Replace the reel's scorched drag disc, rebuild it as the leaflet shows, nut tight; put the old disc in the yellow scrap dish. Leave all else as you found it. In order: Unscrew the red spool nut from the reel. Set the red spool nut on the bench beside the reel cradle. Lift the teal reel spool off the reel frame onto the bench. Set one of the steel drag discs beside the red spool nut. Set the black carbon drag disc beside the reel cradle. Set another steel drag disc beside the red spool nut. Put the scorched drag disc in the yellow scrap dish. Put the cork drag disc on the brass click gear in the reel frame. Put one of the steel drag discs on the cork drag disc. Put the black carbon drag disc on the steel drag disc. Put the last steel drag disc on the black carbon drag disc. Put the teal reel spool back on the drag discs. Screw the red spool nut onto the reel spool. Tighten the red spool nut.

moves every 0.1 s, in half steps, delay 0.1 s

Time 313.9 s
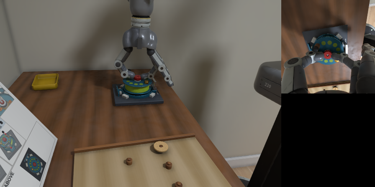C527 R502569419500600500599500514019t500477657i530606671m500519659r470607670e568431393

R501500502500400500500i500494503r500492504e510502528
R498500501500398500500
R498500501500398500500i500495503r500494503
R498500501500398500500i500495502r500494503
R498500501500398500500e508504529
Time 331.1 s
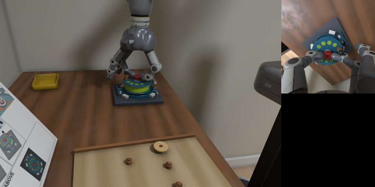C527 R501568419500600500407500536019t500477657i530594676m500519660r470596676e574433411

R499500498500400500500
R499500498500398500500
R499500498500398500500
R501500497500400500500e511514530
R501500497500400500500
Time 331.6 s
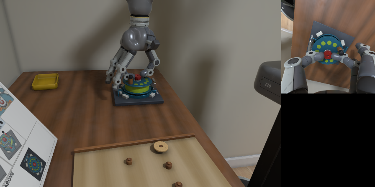C527 R501568419500600500424500435019t500477657i530594676m500519660r470595676e578437420

R502500499500398500500
R502502499500398500500
R502502499500400500500e510516533
R502502499500400500500
R502502499500406500500
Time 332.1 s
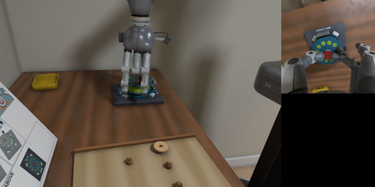C527 R501568418500600500501500400019t500477657i530594676m500519660r470595676e580440427

R502502499500440500500
hold
hold
hold
Rt500508496m500485492
R501502497500504500500t500499500m500499500
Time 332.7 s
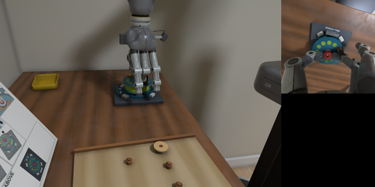C527 R501568419500600500537500407019t500477657i530594676m500519660r470595676e581441430

R501502497500506500500t500498500m500501500
R500500500500512500500t500498500m500502500
R500500500499548498500t500497500m500503500e496496491
R500500500500586500500t500496501i500509496m500506500r500508496
R497500499500602500500t500496501i500519490r500517491
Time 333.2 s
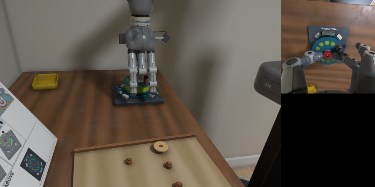C527 R501568418500600500511500401026t500473657i530594676m500522660r470595676e581441429

R498498501500604500500t500498501r500522486
R499498503500606500500t500501500i500516489m500501500e492488475
R499498503500604500500t500501500i500513490r500513490
R500500500500604500500i500511492r500509493
R500500500500604500500
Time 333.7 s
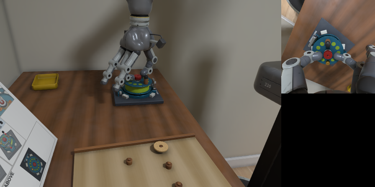C527 R501568419500600500422500437032t500471658i530619661m500526660r470620660e578437421

R500498500500604500500i500503498
R499498503500604500500r500501499e493490475
R501498502500604500500
R503500501500604500500
R501498502501604502500
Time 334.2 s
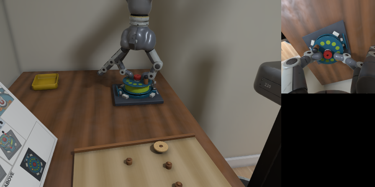C527 R501568419501600500405501532032t500471658i530624657m500526660r470624657e575434413

R500498500501602502500e494492476
R502500499500604500500
R503500501500604500500
R500498500500602500500
R502498499500604500500
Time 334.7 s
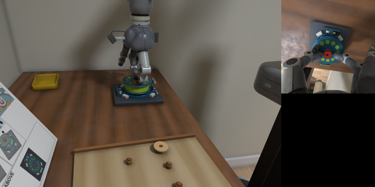C527 R501568419500600500476500597032t500471658i530624657m500526660r470624657e573432405

R502500499500604500500e495496478
R502500499500604500500
R500498500500604500500
R499498498500604500500
R501500497502604499500e493496479
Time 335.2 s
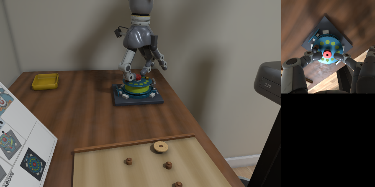C527 R502568419500600499576500565032t500471658i530624657m500526660r470624657e570431397

R502500499502604499500
R500500500500604500500
R499500498500596500500
R499500498500558500500
R500500500500520500500
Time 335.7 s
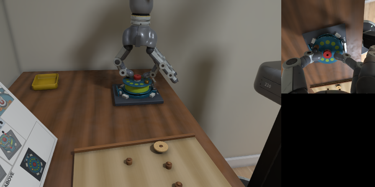C527 R502568419500600500599500487032t500471658i530624657m500526660r470624657e568430392

hold
hold
hold
R500500500500498500500t500505500m500494500
R500500500500496500500
hold
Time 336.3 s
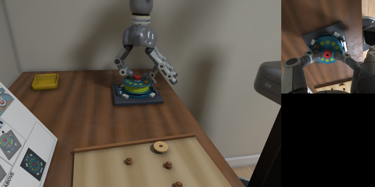C527 R502568419500600500599500484030t500472658i530624657m500525660r470624657e568430391

R500500500500496500500t500499500m500494500
Rm500494500
R502500499500496500500t500501499m500497498
Rt500506497i500497502m500492495r500495505
R499500498500496500500t500510495i500493506m500486491r500493506
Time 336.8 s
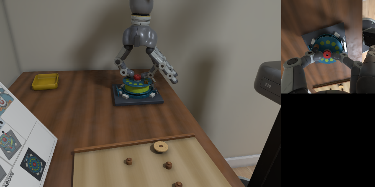C527 R502567419500600500599500487022t500474658i530624657m500519661r470624657e568430391

Rt500511495i500490508m500486492r500493506
R500500500500496500500t500509496i500493505m500487494r500492506
R500500500500486500500t500510496i500496503m500486494r500492506
R500502500500472500500i500499501m500485493r500492506
R500502500500442500500t500511495i500501499m500484492r500492505
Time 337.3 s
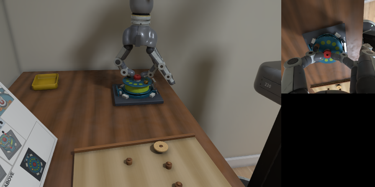C527 R502567419500600500600500496019t500476657i530609670m500518659r470613667e569430392

R500502500500412500500i500500499m500483492r500493505e510500524
R501502502500400500500
R500502500500398500500t500511495i500495503r500495503
R500502500500396500500i500492505r500501499
R500502500500396500500e510504528
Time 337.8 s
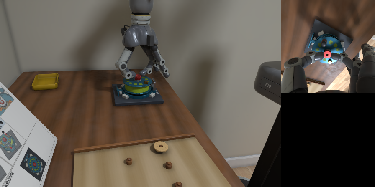C527 R502567419500600500576500565018t500476658i530608670m500518660r470605672e571431397

R500504500500398500500i500495503r500499500
R500504500500398500500
R500504500500398500500r500496502
R500504500500398500500i500499500r500495502
R500504500500398500500e509506531
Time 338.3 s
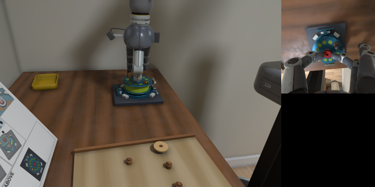C527 R501567419500600500488500599018t500476658i530600674m500518660r470603673e573431403

R502504499500396500500i500499500r500495502
R502504499500396500500i500497501m500483491r500495502
R501504497499398498500
R501504497499398498500i500496501e507510532
R502504499500398500500
